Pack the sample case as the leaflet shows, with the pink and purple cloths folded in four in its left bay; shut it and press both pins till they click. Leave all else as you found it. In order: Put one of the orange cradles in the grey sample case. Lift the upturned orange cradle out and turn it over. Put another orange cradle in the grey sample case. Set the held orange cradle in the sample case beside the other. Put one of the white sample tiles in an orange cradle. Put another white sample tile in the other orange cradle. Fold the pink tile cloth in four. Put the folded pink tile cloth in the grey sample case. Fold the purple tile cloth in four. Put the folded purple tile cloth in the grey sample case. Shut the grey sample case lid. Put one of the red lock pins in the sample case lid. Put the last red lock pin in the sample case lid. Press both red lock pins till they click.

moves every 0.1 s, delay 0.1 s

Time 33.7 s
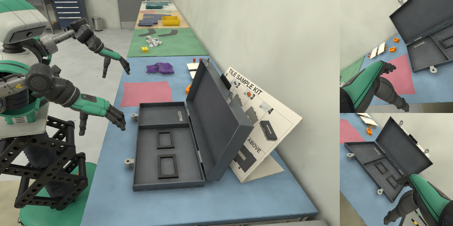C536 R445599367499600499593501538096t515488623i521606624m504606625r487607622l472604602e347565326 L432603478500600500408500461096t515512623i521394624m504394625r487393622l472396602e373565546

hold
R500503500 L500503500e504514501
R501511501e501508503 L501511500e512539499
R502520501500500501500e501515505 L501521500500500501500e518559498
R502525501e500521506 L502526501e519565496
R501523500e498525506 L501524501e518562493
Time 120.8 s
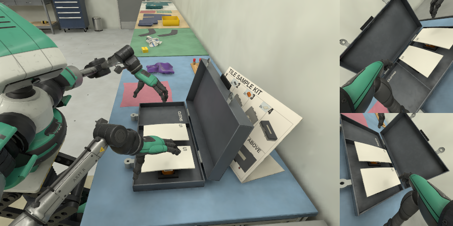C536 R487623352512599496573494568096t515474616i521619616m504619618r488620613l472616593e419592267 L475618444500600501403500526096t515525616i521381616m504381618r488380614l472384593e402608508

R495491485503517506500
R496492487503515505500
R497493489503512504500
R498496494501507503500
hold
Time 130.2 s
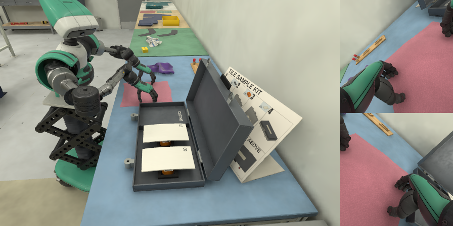C536 R466652494501600500599499510059t515510624i521584625m504584625r488585621l472587609e420600408 L460652549501600500400501491055t515489624i521419625m504418625r488418621l472417609e404626624

Rt500505500i500495500r500495500l500495500 Li500505500m500505500r499505500l500505500
Rt500505500i500495500m500495500r500495500l500495500 Li500505500m500505500r500505500l500505500
Ri500495500m500495500r500495500l500494500 Lt500495500i500505500m500505500r500505500l500505500
Rt500505500i500495500m500495500r500495500l500494500 Lt500495500i500505500m500505500r500505500l500505500
Ri500495500m500495500r500496500l500495500 Lt500494500i500505500m500505500r500505500l500505500
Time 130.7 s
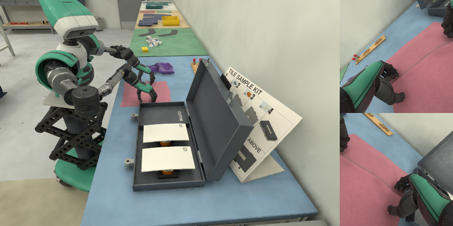C536 R465652494501600500599499510049t515513624i521577625m504578625r488578621l472578609e420600408 L460652549501600500400501491047t515488624i521426626m504425625r487425621l472425609e404626624

Rt500505500i500495500m500495500r500496500l500495500 Li500506500m500505500r500505500l500505500
Rt500505500i500495500m500496500r500496500l500495500 Lt500494500i500506500m500505500r500505500l500505500
Rt500505500i500495500m500496500r500496500l500495500 Lt500494500i500506500m500505500r500505500l500505500
Rt500505500i500495500m500496500r500496500l500495500 Lt501493500i500506500m500505500r500505500l500505500
Rt500506500i500495500m500496500r500496500l500495500 Lt501493500i500506500m500505500r500505500l500505500
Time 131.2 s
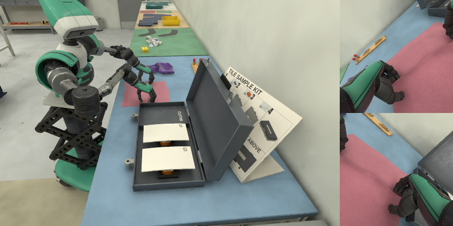C536 R465652494501600500599499510039t515516624i521569626m504570625r488571621l472569609e420600408 L460652549501600500400501491035t514484625i521434626m504433625r487434621l472433609e404626624

Ri500494500m500496500r500496500l500495500 Lt500493500i500506500m500505500r500505500l500505500
Rt500506500i500494500m500496500r500496500l500495500 Lt500492500i500507500m500505500r500505500l500505500
Rt500506500i500494500m500496500r500496500l501495500 Lt500492500i500507500m500505500r500505500l500505500
Rt500506500i500494500m500496500r500496500l501495500 Lt500491500i500507500m500505500r500505500l500505500
Rt500507500i500494500m500496500r500496500l500495500 Lt500491499i500508499m500505500r500505500l500505500
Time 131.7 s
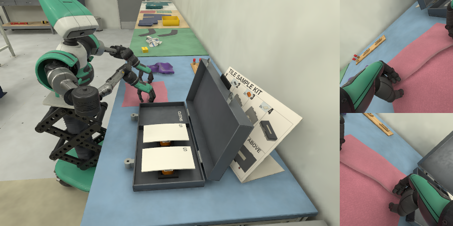C536 R465652494501600500599499510027t515521624i521561626m504564625r488565621l472561609e420600408 L460652549501600500400501491020t515478625i521443626m504441625r487441622l472441609e404626624

Rt500507500i500493499m500496500r500496500l500495500 Lt500491499i500508498m500505500r500505500l500505500
Rt500507500i500493499m500496500r500496500l500495500 Lt500492499m500505500r500505500l501505500
Rt500508499i500494499m500496500r500496500l500495500 Lt501493500m500505500r500505500l501505500
Rt500508499i500495499m500495500r500496500l500495500 Lt501494500m500505500r500505500
Ri500496499m500495500r500496500l500495500 Lt501498500i499500500m500501500
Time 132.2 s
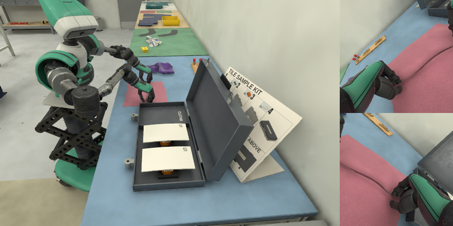C536 R465652494501600500599499510013t515527625i521552625m504558625r488559621l472554609e420599408 L460652549501600500400501491003t514469624i521452625m504449625r487448622l472448609e404626624

Rt500505500m500495500r500496500 Lt502484495i499508497m500504498l500501500
Rt500505500m500495500r500496500 Lt503471489i498516493m501507496
Rt500505500m500495500r500496500 Lt505463483i498521490m501510495
Rt500506500m500495500r500496500 Li497520490
Rt501509498i499497499m500498499r500495500 Lm501510495
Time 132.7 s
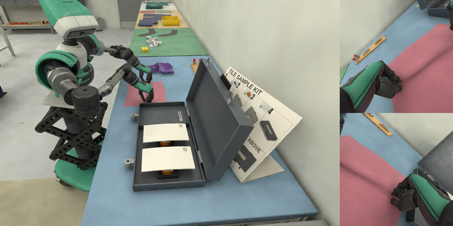C536 R465652494501600500599499510001t515534625i521549625m504551626r488552621l472549609e420600408 L460652549501600500400501491000t515466625i521451625m504452625r487453622l473451609e404626624

Rt502522492i499489496m500495497 Lt505463482
Rt504534484i498481491m501491494 Lm503510495
Rt504536482i497479490m501489494
Lt505463482
hold
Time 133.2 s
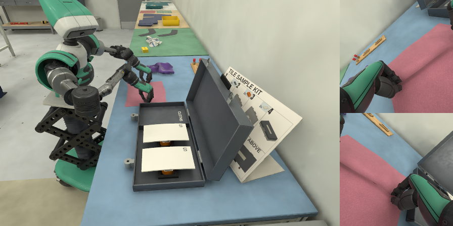C536 R465652494501600500599499510000t515536624i522550626m505550625r488548621l472549609e420600408 L460652549501600500400501491000t515466625i522451625m502452625r487453622l473451609e404626624

R501501500 L501501500
R501491501t504535482 L501491499e505494499
R501478502 L501478498
R499469503t504536482m499488494 L500469497
R498466503e503484504 L499467498
R497463504e503483503 L498464500
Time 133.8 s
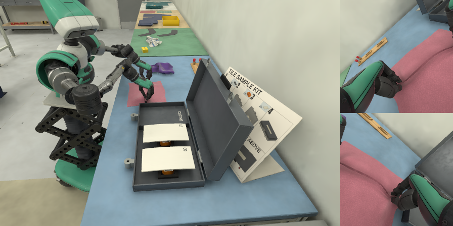C536 R466645495501600500599499510000t515537624i522550626m506550626r488547621l472549609e420597409 L460644549501600500400501491000t515466625i522451625m503452626r487453622l473451609e407623623

R497460505i496478490e504482505 L498460502e513477498
R497457505 L497457503e511464503
R496455505 L496455504500500501500e507454506
R495454506 L496454504e503451506
R495455506500500501500 L496456504e500454504
